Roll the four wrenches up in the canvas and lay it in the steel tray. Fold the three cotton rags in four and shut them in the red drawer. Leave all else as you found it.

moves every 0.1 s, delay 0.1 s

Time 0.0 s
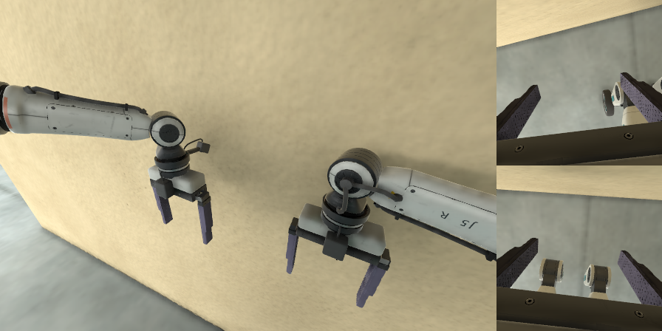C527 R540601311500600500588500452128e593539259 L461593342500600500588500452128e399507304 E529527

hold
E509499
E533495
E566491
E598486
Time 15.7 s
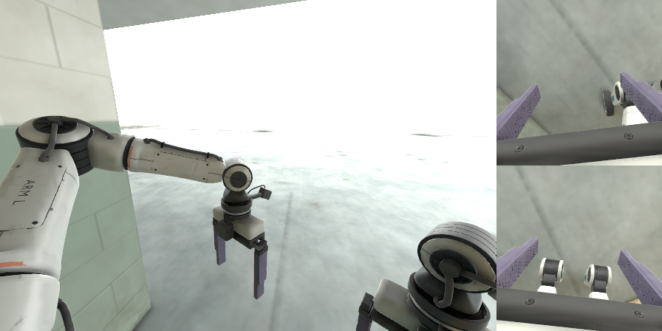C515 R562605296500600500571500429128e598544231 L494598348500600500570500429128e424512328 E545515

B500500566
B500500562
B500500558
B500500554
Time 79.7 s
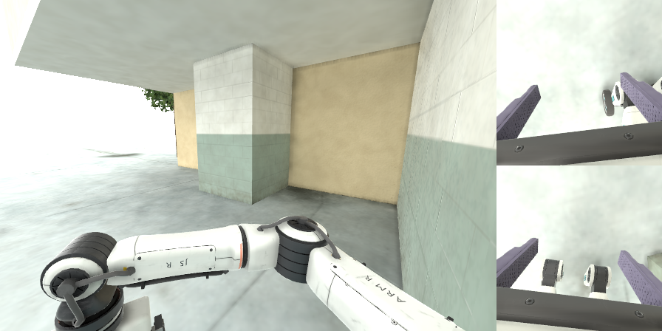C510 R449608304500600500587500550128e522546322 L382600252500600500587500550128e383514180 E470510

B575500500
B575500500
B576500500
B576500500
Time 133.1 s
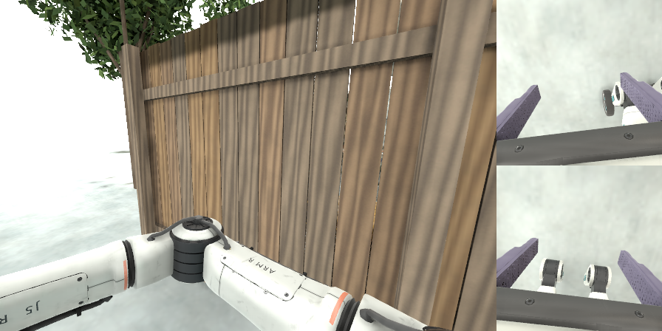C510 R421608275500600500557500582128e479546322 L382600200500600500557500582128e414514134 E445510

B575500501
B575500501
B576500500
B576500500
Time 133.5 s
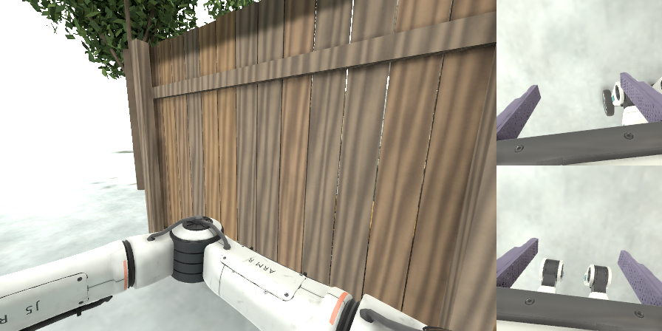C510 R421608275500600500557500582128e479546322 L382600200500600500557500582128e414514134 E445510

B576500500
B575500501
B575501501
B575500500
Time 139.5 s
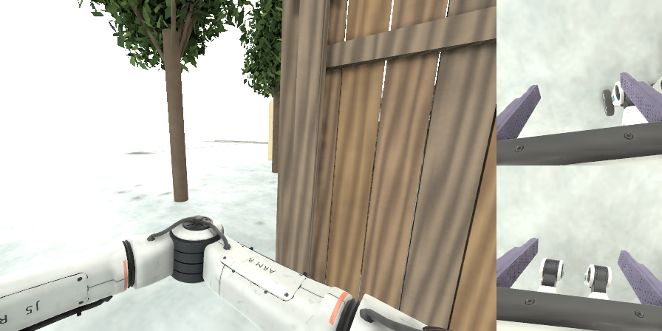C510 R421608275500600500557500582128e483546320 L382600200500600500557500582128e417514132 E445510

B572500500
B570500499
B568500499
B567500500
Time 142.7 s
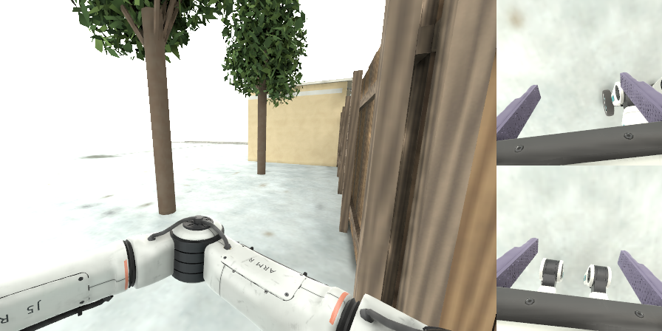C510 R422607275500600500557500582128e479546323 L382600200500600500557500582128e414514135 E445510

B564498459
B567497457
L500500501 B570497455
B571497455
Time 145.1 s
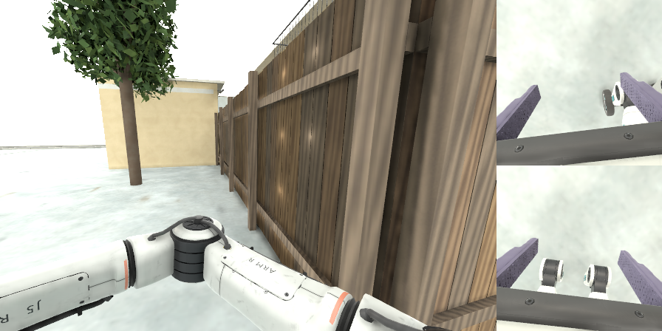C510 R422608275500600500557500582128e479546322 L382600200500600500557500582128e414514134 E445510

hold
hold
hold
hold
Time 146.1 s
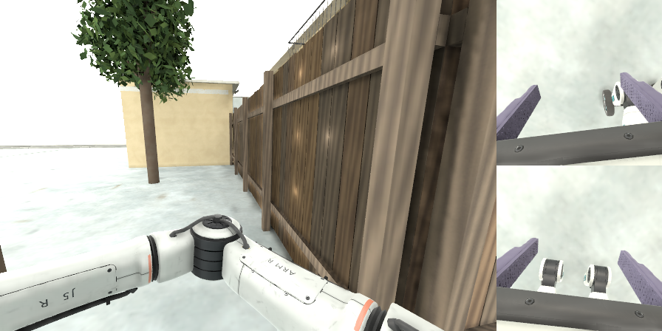C510 R431608288500600500571500571128e496546325 L379600221500600500571500571128e399514151 E455510

E623500
E608500
E578500
hold
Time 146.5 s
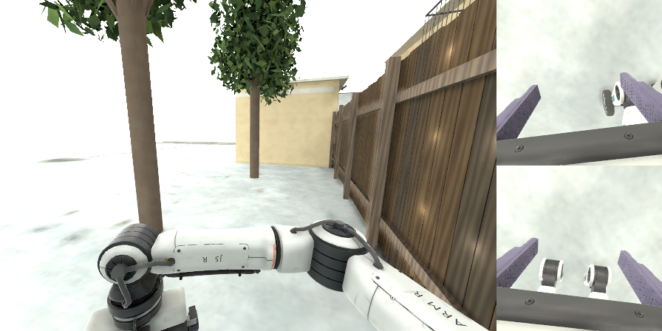C510 R469608314500600500596500528128e544546314 L392600280500600500596500527128e375514209 E484510

hold
hold
hold
hold
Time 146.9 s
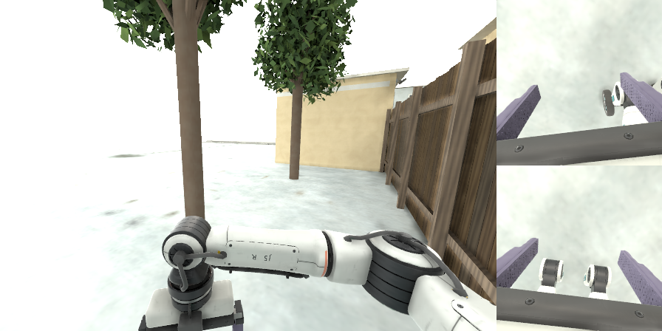C510 R479608317500600500598500518128e553546309 L398600291500600500598500517128e374514222 E490510

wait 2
E494500
E474500
E451500
E440500
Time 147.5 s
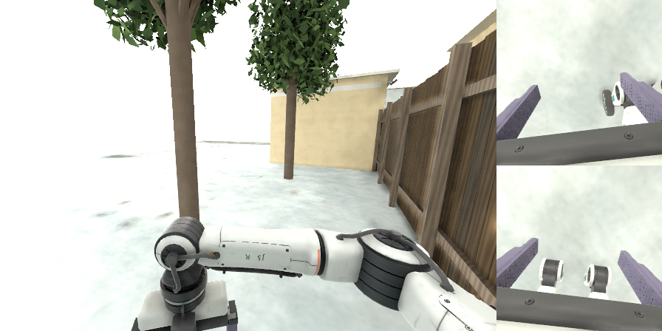C510 R471608314500600500596500526128e545546314 L392600282500600500597500526128e374514211 E485510

E451500
hold
hold
hold
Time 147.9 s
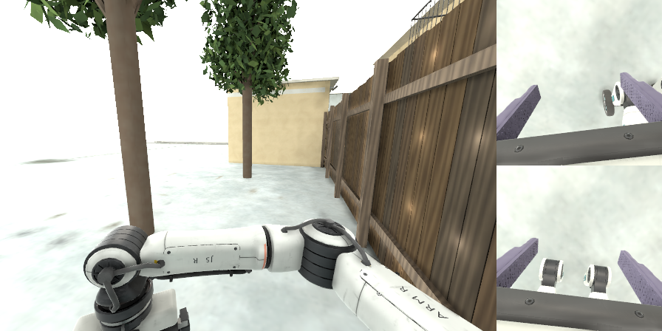C510 R457608308500600500591500542128e531546320 L385600263500600500591500541128e379514191 E475510

hold
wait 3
B504500497
B513500491
B524500482
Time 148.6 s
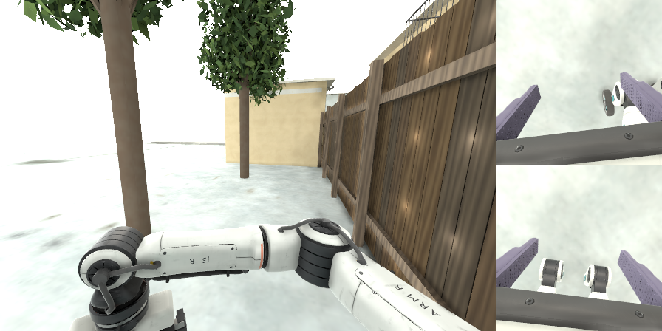C509 R456608308500600500591500542128e530546321 L385600263500600500591500542128e379514190 E475510

B536499474
B546498467
B554498461
R501501501 L500500502 B559498457
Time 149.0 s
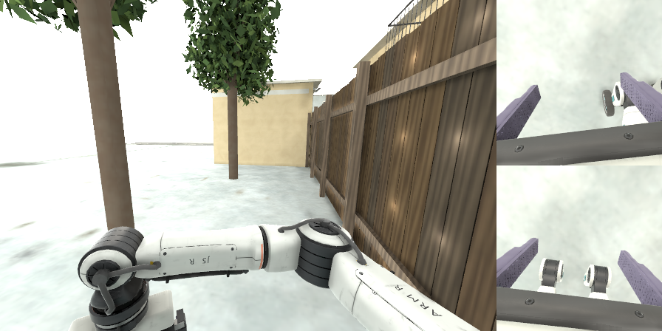C509 R456608308500600500591500542128e530546323 L385600263500600500591500542128e377514195 E475510

B563498454
B565497453
B564497454
B560497456
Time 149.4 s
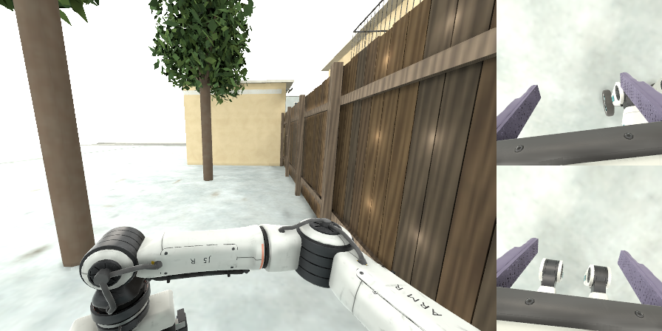C510 R457608308500600500591500542128e531546323 L385600263500600500591500542128e377514196 E475510

B555498459
L501500499 B548498465
B539499472
R500499499 B528499479
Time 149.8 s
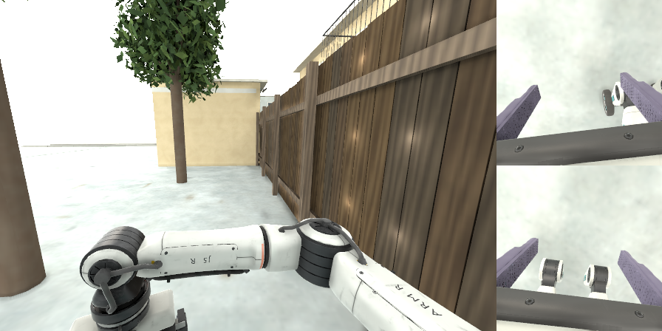C510 R457608308500600500591500542128e531546321 L385600263500600499591500542128e378513193 E475510

B517500487
R499499499 L500499498 B507500495
B502500499
B504500500
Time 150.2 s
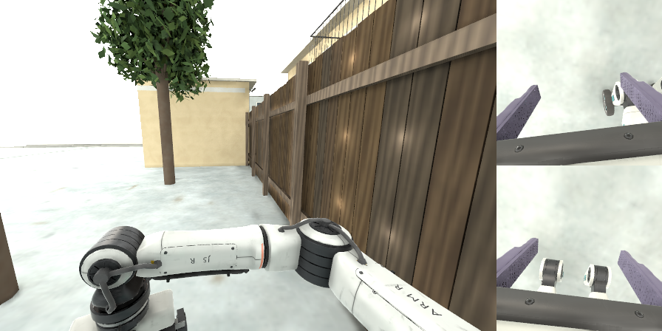C510 R456608308500600500591500543128e530546320 L385600262500600500591500542128e379514190 E475510

B508500500
L499501501 B512500500
B516500500
B519500500
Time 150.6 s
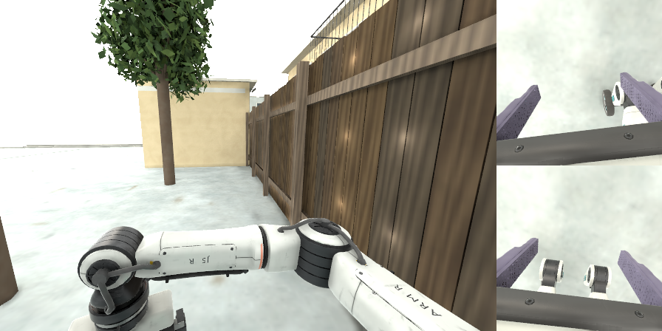C510 R456608308500600500591500543128e529546321 L385600262500600500591500542128e379514191 E475510

B522500500
B525500500
B528500500
B531500500
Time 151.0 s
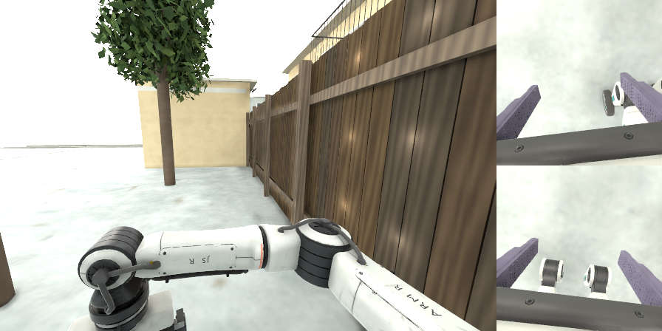C510 R456608308500600500591500542128e529546322 L384600262500600500591500542128e378514191 E475510

B534500500
B537500500
B540500500
B543500500
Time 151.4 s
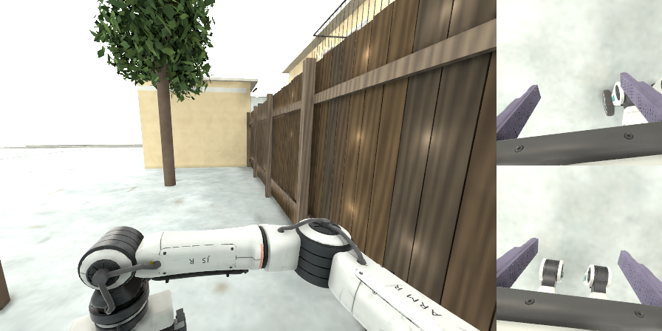C510 R456608308500600500591500542128e529546322 L385600262500600500591500542128e378514192 E475510

B546500500
B548500500
B550500500
B553500500
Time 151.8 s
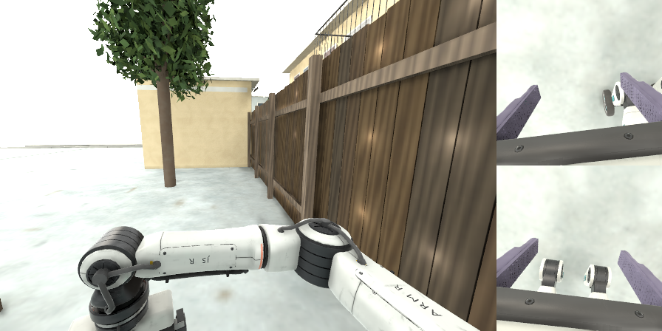C510 R456608308500600500591500542128e529546323 L385600262500600500591500542128e378514192 E475510

B555500500
B558500500
B560500500
B562500500
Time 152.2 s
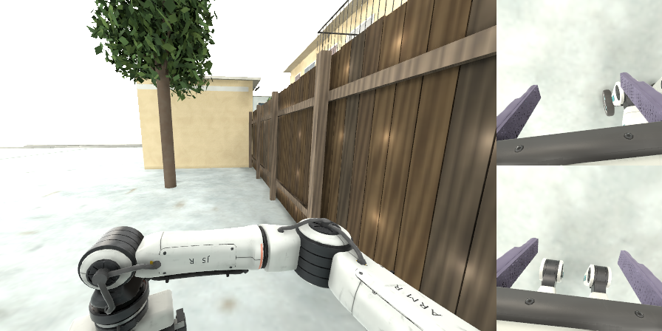C510 R456608308500600500591500542128e530546320 L385600262500600500591500542128e379514190 E475510

B563500500
B565500500
B567500500
B569500500
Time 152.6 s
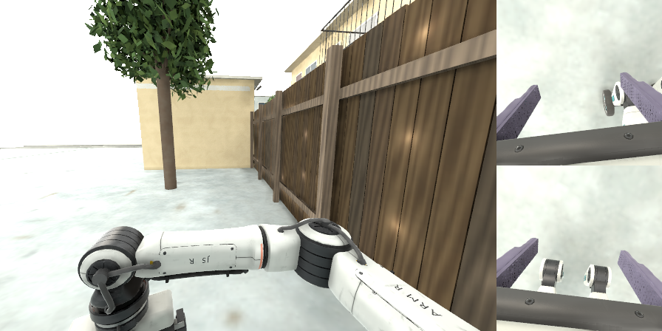C510 R456608308500600500591500542128e528546324 L385600262500600500591500542128e377514193 E475510

B570500500
B571500500
B572500500
B573500500
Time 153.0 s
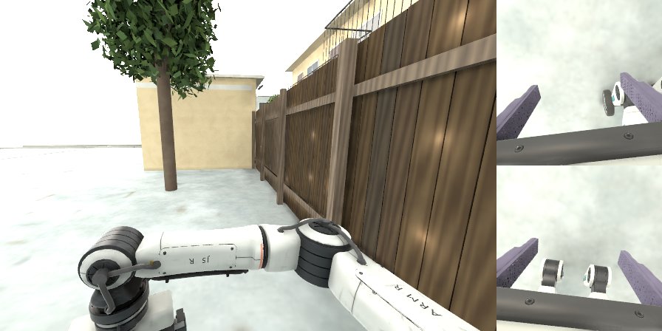C510 R456608308500600500591500542128e528546324 L385600262500600500591500542128e377514194 E475510

B574500500
B575500500
B575500499
B576500499
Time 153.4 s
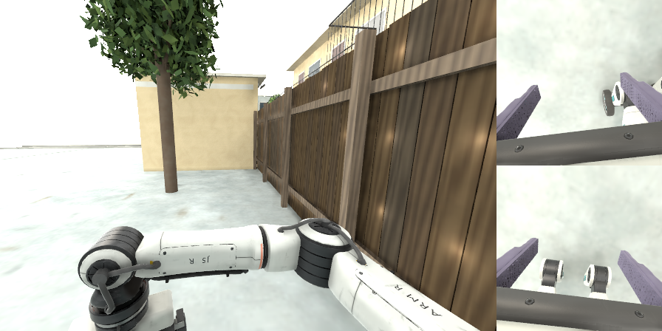C510 R456608308500600500591500542128e530546320 L385600262500600500591500542128e379514190 E475510

B576500500
B576500500
B576500500
B575500500
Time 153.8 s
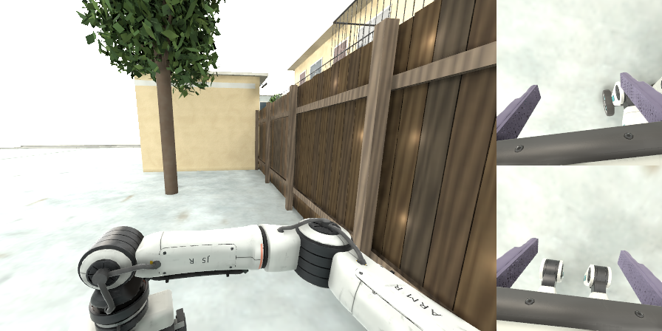C510 R456608308500600500591500542128e528546324 L385600262500600500591500542128e377514194 E475510

B575500500
B575500500
B574500500
B573500500
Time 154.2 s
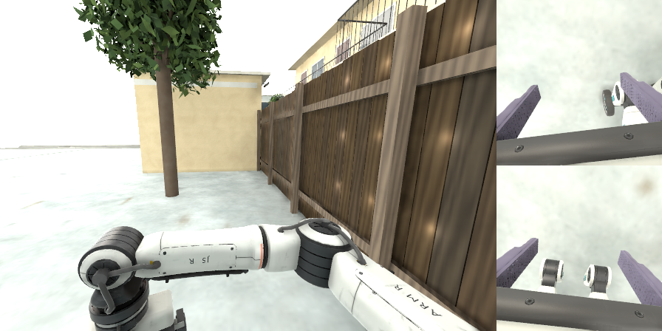C510 R456608308500600500591500542128e528546324 L385600262500600500591500542128e377514193 E475510

B572500500
B572500500
B571500500
B569500500
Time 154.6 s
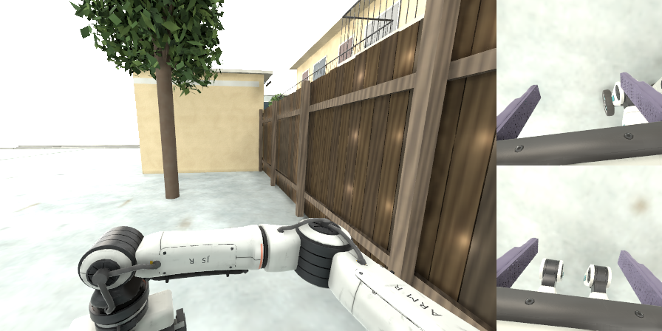C510 R456608308500600500591500542128e530546320 L385600262500600500591500542128e379514190 E475510

B567500500
B565500500
B564500500
B562500500
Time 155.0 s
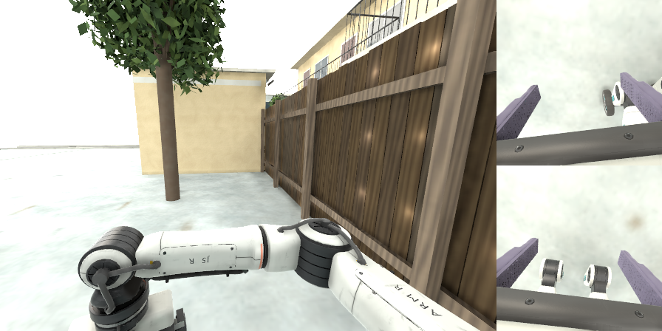C510 R456608308500600500591500542128e528546323 L385600262500600500591500542128e378514193 E475510

B560500500
B558500500
B556500500
B553500500
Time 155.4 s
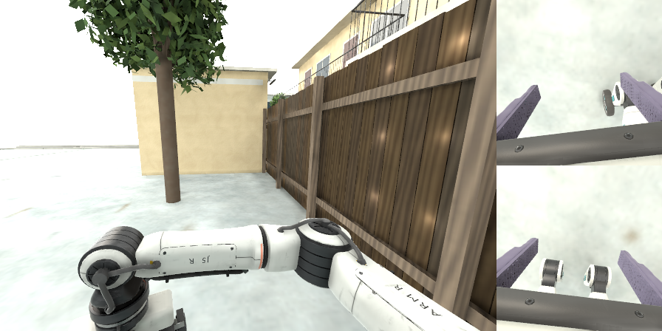C510 R456608308500600500591500542128e529546323 L385600262500600500591500542128e378514193 E475510

B551500500
B548500500
B546500500
B543500500
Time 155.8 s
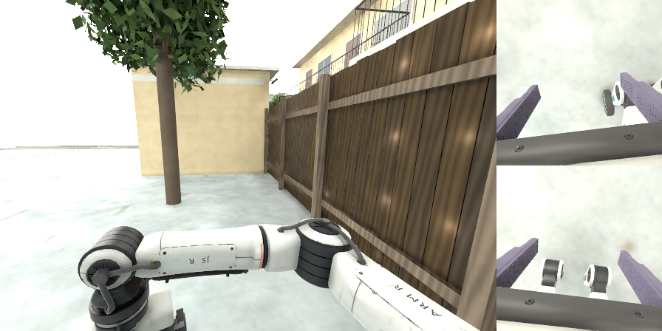C510 R456608308500600500591500542128e529546322 L385600262500600500591500542128e378514192 E475510

B540500500
B537500500
B535500500
B532500500
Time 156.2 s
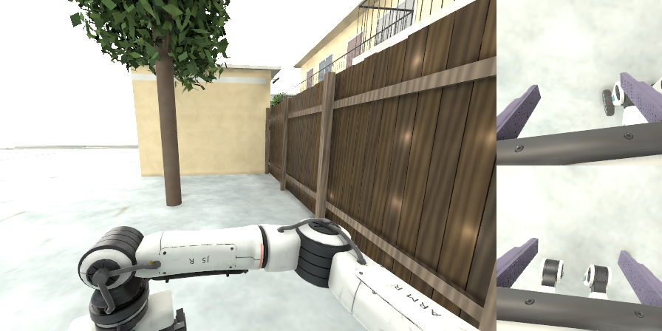C510 R456608308500600500591500542128e529546322 L385600262500600500591500542128e378514192 E475510

B528500500
B525500500
B522500500
B519500500
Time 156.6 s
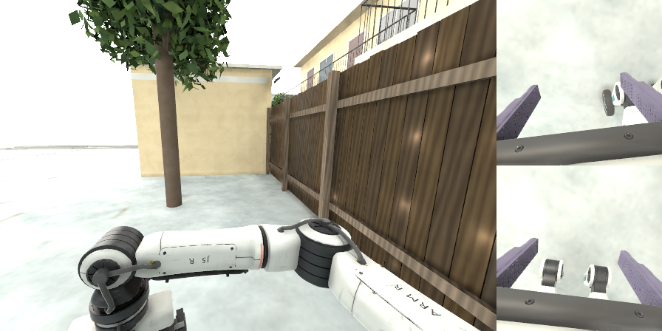C510 R456608308500600500591500542128e529546321 L385600262500600500591500542128e379514191 E475510

B516500500
B512500500
B509500500
B506500500
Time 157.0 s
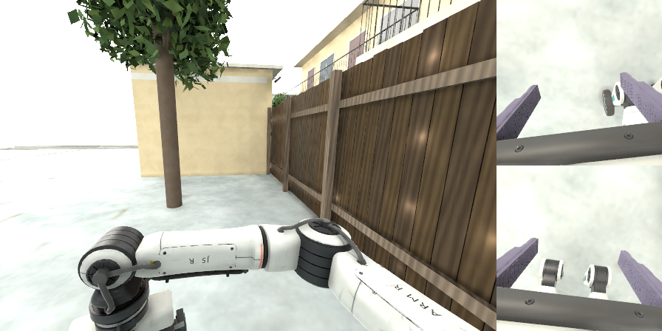C510 R456608308500600500591500542128e530546320 L385600262500600500591500542128e379514190 E475510

hold
B502500500
B504500500
B508500501
